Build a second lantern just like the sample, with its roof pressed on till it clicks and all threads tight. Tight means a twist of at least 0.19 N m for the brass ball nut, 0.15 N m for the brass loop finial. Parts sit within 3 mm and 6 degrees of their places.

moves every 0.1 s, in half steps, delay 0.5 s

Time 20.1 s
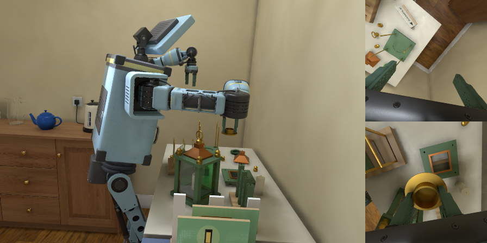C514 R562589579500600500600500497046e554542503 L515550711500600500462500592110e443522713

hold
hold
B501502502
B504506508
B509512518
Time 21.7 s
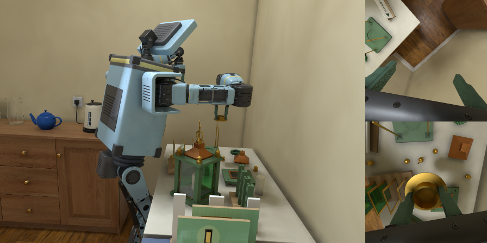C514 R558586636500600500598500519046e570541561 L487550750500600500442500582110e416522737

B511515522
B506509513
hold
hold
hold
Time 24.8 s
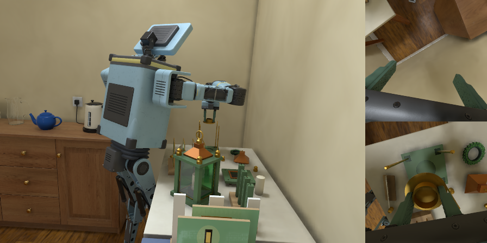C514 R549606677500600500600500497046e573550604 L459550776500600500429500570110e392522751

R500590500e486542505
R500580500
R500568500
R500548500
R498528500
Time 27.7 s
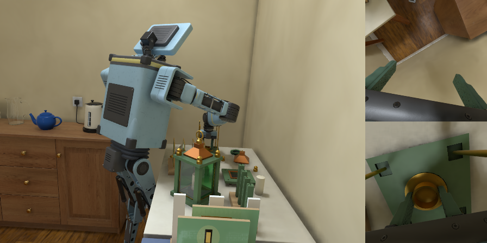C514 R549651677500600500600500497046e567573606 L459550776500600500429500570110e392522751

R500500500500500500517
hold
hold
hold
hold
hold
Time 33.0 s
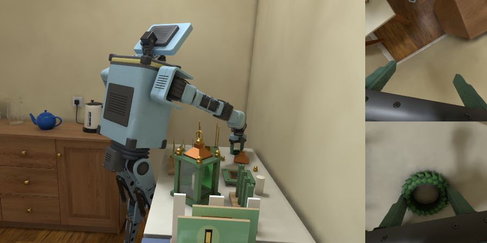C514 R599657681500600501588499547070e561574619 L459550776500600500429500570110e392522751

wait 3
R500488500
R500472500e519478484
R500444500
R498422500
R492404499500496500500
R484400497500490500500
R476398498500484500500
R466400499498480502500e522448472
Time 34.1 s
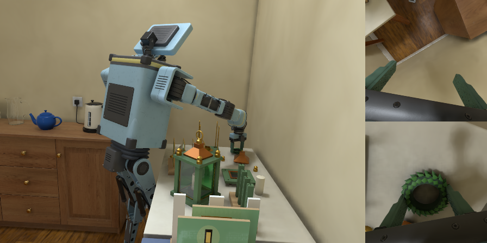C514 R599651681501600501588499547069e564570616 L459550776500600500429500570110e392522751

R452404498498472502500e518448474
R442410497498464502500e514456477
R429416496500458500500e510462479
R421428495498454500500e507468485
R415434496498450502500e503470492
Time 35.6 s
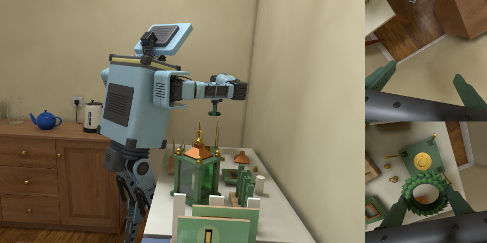C514 R554590677501600500515499599069e574542603 L459550776500600500429500570110e392522751

hold
hold
hold
R500510500
R500524500
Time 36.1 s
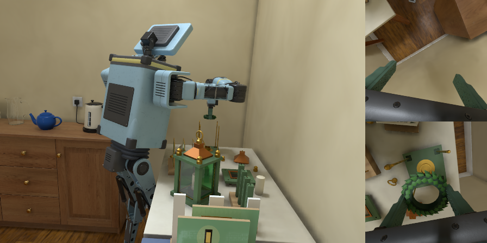C514 R549597677500600500503500600069e574545604 L459550776500600500429500570110e392522751

R498538500
R498550500e498518500
R500566500e498524500
R500580498
R500588498
R500586500
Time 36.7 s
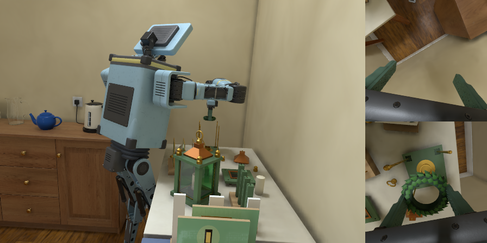C514 R549600677500600500503500600069e574547604 L459550776500600500429500570110e392522751

R500588500
R500586500
R500578500
R500564500e490526505
R500544500
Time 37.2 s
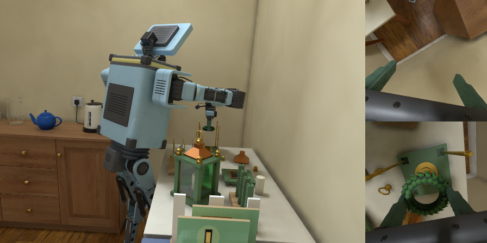C514 R549621677500600500503500600069e572558605 L459550776500600500429500570110e392522751

R500526500
R500512500
R500504498
hold
hold
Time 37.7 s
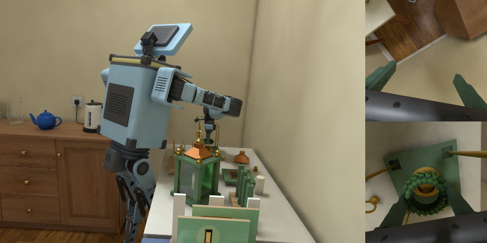C514 R549641677500600500503500600069e570566606 L459550776500600500429500570110e392522751

hold
R500502500
R500506502
R498510502
R498510500
R500510500
R502510500
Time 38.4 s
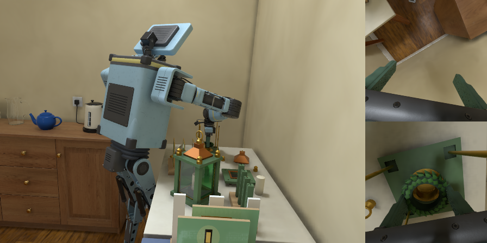C514 R549644677500600500503500600069e569567606 L459550776500600500429500570110e392522751

R500512500
R500512500
R500512500
R500512500
R500512500
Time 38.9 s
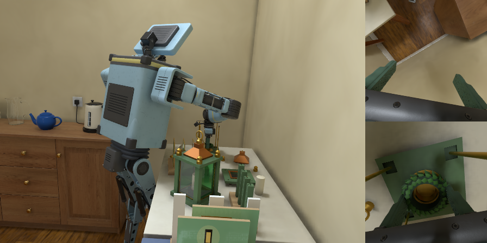C514 R549646677500600500503500600069e569569606 L459550776500600500429500570110e392522751

R500510500
R500510500
R500510500
R500508500
R500500500
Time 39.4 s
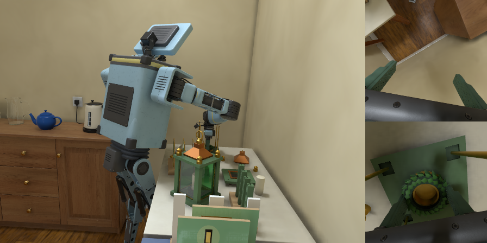C514 R549649677500600500503500600069e568570607 L459550776500600500429500570110e392522751

hold
hold
hold
hold
hold
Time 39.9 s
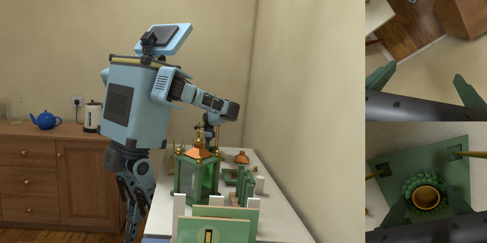C514 R549651677500600501503499600069e568571607 L459550776500600500429500570110e392522751

R500500500500500500518
hold
hold
hold
hold
hold
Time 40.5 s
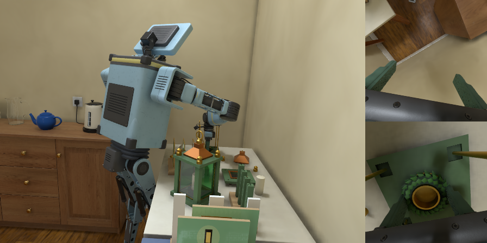C514 R549651677500600500503500600076e568571607 L459550776500600500429500570110e392522751

R500488500
R500470500
R500442500
R500418500
R500402500
R500394500
R500390500e514442497
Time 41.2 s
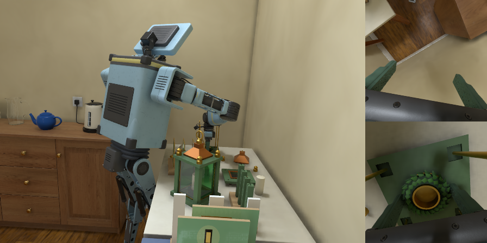C514 R549650677500600500503500600087e568571607 L459550776500600500429500570110e392522751

R500392500
R500396500
R504404496
R521424484
R541448470500500500472
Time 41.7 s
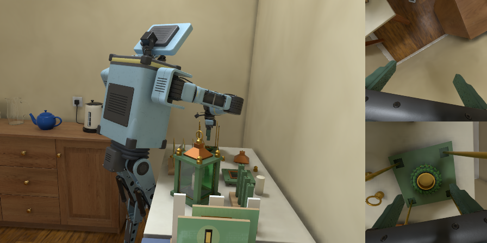C514 R549628677501600501503499600087e572561604 L459550776500600500429500570110e392522751

R560486456
R574514447e512498435
R581530442
R585530440
R587530438
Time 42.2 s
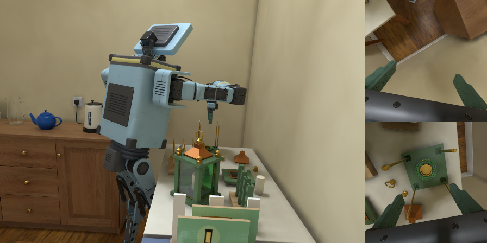C514 R550602676500600501503499600087e574548602 L459550776500600500429500570110e392522751

R587532438
R585532438
R583534440e496502454
R575542447
R564552454
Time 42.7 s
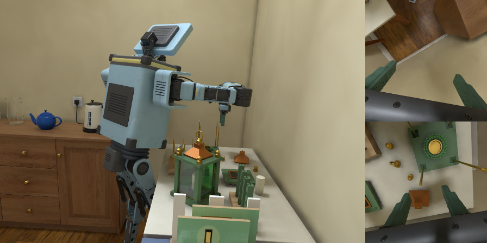C514 R572605660500600501503499600059e577548581 L459550776500600500429500570110e392522751

R539560470
R519558486
R508546495
R502528500
R498512500
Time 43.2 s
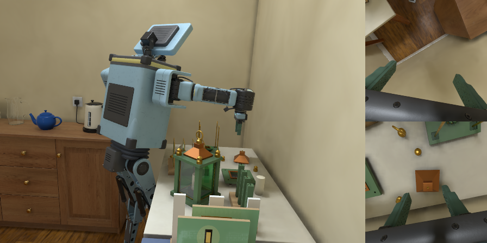C514 R594615645500600501503499600059e576551569 L459550776500600500429500570110e392522751

hold
R500500500
R500500500498500500500
hold
hold
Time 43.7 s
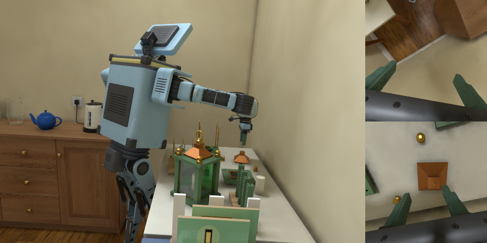C514 R598626642500600501503499600059e575555569 L459550776500600500429500570110e392522751

B500500499
B498500491
B494499477
B490499461
B487499447
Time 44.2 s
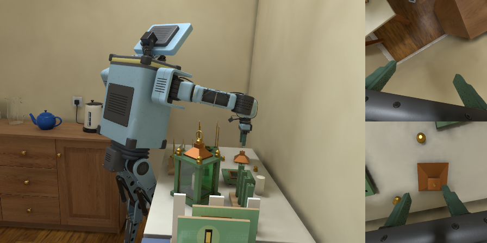C514 R598627642500600500503500600059e575555570 L459550776500600500429500570110e392522751

B485499436
R500500500 B484498431
B484498431
B485499435
B486499442
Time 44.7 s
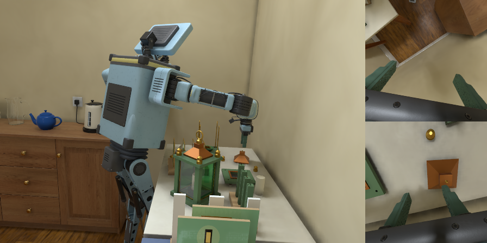C514 R597627627500600500511500599059e567555554 L470550772500600500435500576110e403522753

B489499454
B493499469
B497500486
hold
hold
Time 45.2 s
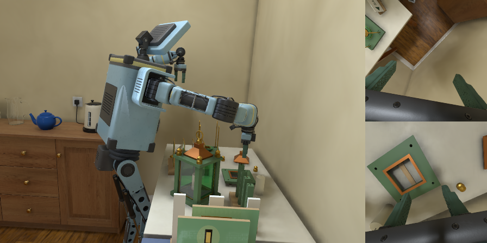C514 R589627587500600500534500594059e545555525 L498550757500600500454500589110e426522754

hold
hold
hold
hold
hold
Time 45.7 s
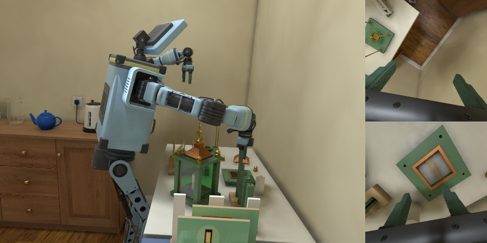C514 R583627570500600500543500590059e533555513 L509550749500600500463500593110e437522753

R507500489500498500500
R514502477500496500500
R528502455500494500500
R540504436500490500500
R549504423500488500500
R549504421500488500500
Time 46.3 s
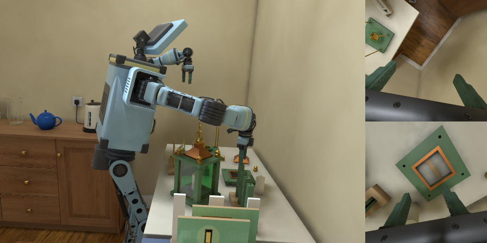C514 R583627570500600500543500591059e533555513 L509550749500600500463500593110e437522753

R544502430500490500500
R535502445500492500500
R525502464500494498500
R514500479500496498500
R507500489
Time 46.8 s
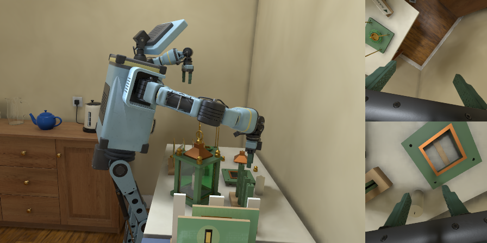C514 R591627557500600500536500593059e532555511 L509550749500600500463500593110e437522753

hold
hold
hold
R500510500
R500522500
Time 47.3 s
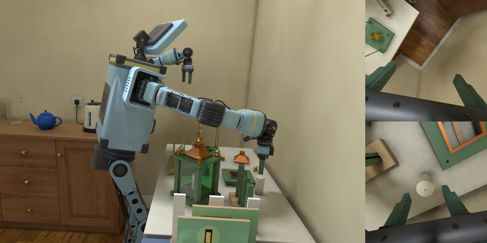C514 R600628544501600501529499596059e532556511 L509550749500600500463500593110e437522753

R500540500e505508510
R500550500
R502552500
R500548500
R500534500
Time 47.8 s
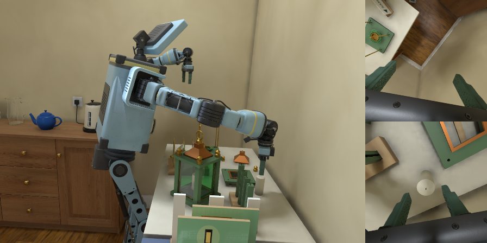C514 R600629544501600500529499596059e532556511 L509550749500600500463500593110e437522753

R500520500
R500510498
R500504500
hold
R500500500500500500460
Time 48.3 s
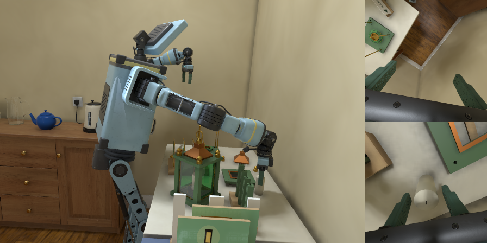C514 R600642544501600501529499596059e533561515 L509550749500600500463500593110e437522753

R500500500500500500460
R500500500500500500460
R500500500500500500460
hold
hold
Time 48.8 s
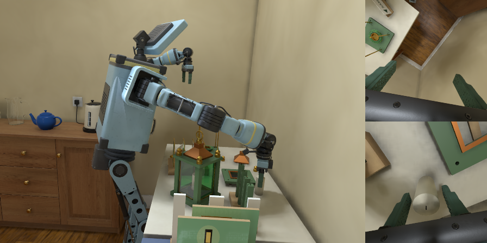C514 R600644544501600500529499596050e533562516 L509550749500600500463500593110e437522753

R500488500
R500472502
R498444504
R495424511
R490410527500498500500
R482412544
R476422562500496502500e504466500
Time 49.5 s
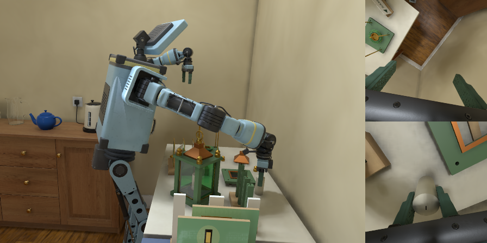C514 R600642544501600500529499596039e533561515 L509550749500600500463500593110e437522753

R471436579500494502500
R468452589500494500500
R464464594500496500500
R463468598500496500500
R463470598500494502500
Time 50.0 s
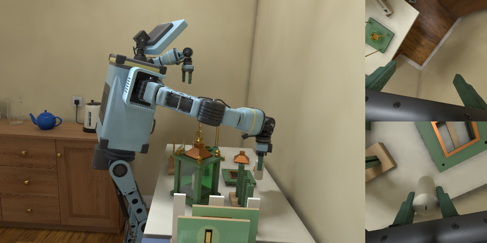C514 R597621551501600500528499596039e532552511 L509550749500600500463500593110e437522753

R463472598500494502500e524488546
R465472596500494500500e525486550
R465470598500494500500e523490554
R463470598502494500500e524492560
R463470598502494500500e522490564
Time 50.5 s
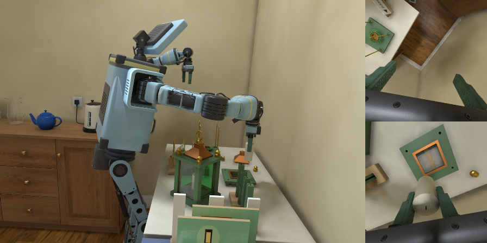C514 R588610575501600500524500597039e537550519 L509550749500600500463500593110e437522753

R463470596500494500500e520490570
R465470598e517488575
R465472598500496502500e513488579
R463470598500494500500e509486581
R463472596500494500500e505486582
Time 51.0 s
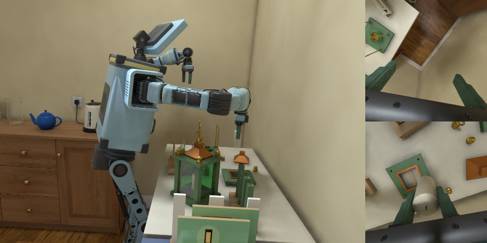C514 R578602601501600500518500598039e543547534 L509550749500600500463500593110e437522753

R463472596502494500500e500484586
R465470596502494500500e496484587
R465468598502494500500e490482591
R463474596500494500500
R465468598500494498500
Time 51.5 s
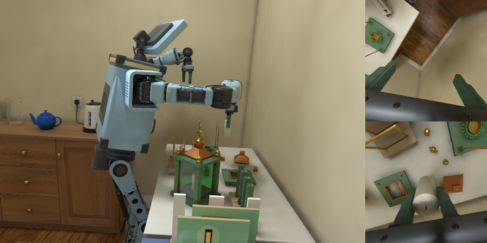C514 R567594628500600500513500599039e546543556 L509550749500600500463500593110e437522753

R465472596500494500500
R464474590
R469476579502496500500
R476490564502496498500
R482506550
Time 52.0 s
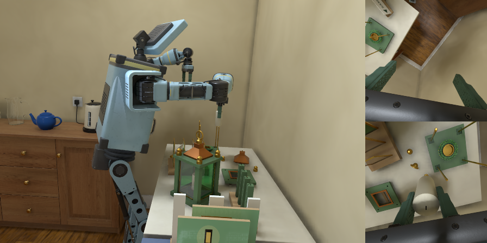C514 R559587651500600500508500600039e544540575 L509550749500600500463500593110e437522753

R490516527500498500500
R497516510
R500510500
hold
hold
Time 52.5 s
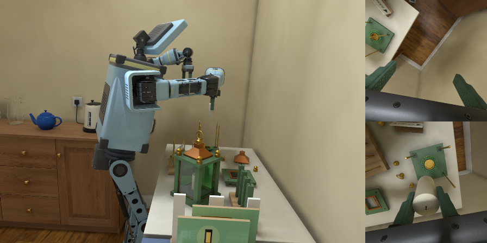C514 R549581675500600500504500600039e534537601 L509550749500600500463500593110e437522753

R500500500
hold
hold
R500510500e500498500
R500524502e500504502
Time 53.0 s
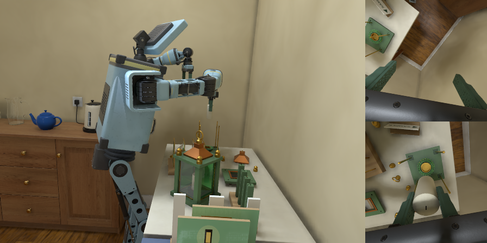C514 R548584677500600500503500600039e533538602 L509550749500600500463500593110e437522753

R500538502498500498500
R500550500
R500564500
R500578500
R500586500
R500588500
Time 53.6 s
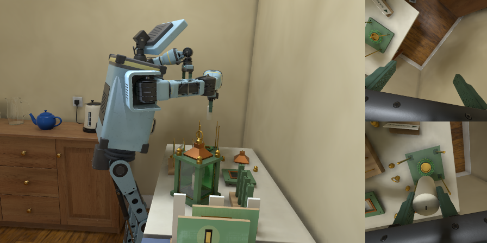C514 R549588677500600500503500600039e533540602 L509550749500600500463500593110e437522753

R500590500
R500586500e489540507
R498576500e487534507
R500564500e487530507
R500544500
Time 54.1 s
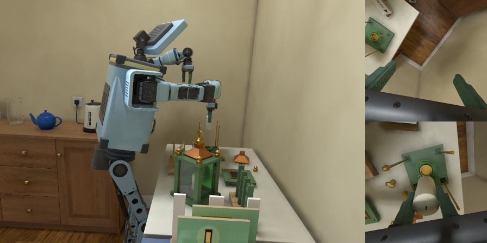C514 R549608677501600499503501600039e532551602 L509550749500600500463500593110e437522753

R500528500
R500510500
hold
hold
R500500500
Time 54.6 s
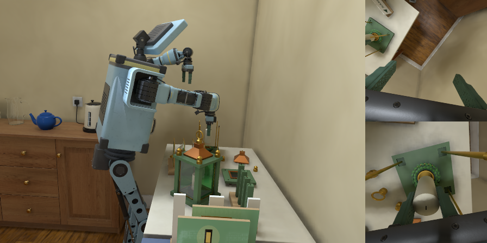C514 R549627677501600499503501600039e529559604 L509550749500600500463500593110e437522753

R500504500
R500508500500500502500
R500510500
R500510500
R500510500502500500500
R500512498
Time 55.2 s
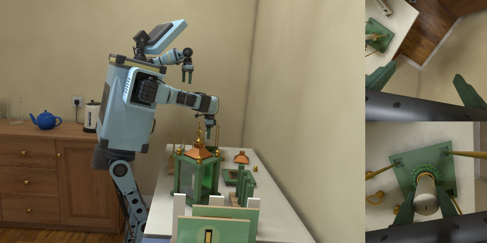C514 R549631677501600500503500600039e528562605 L509550749500600500463500593110e437522753

R500512498
R498512500
R500510500
R500510500
R500510500
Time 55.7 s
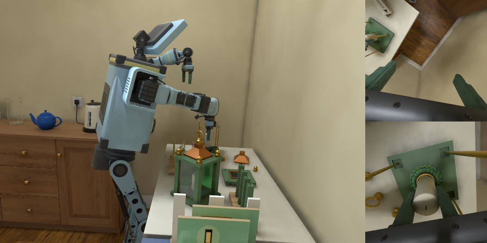C514 R549634677500600500503500600039e528563605 L509550749500600500463500593110e437522753

R500510500
R500510500
R500508500
hold
R500500500
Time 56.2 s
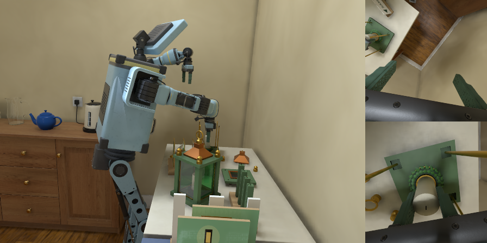C514 R549637677500600500503500600039e527565605 L509550749500600500463500593110e437522753

hold
hold
hold
hold
hold
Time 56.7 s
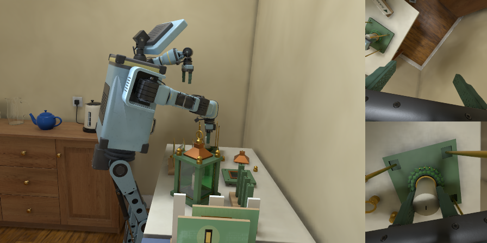C514 R549638677500600500503500600039e526566605 L509550749500600500463500593110e437522753

R500500500500500500517
hold
hold
hold
hold
hold
